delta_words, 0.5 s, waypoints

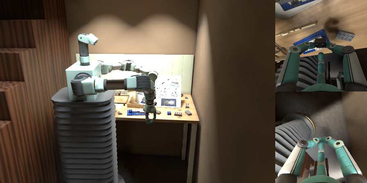R 80 751 1394, 0 100 0, 48 0 -88, 0, tips 0 -6 146, 5 6 147, -8 5 147. L 82 711 1698, -18 98 -10, 98 19 4, 30, tips 0 25 147, 22 -13 147, -16 -10 144. Base. Camera 810, 0 34 94, 100 1 0

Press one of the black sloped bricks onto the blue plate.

R left 3 up 1 near 4 tipaway 0t500503499i495497498m504499498 L left 2 up 3 near 5 tipaway 0 close 15t500496499i495506498m500500500 B453441591
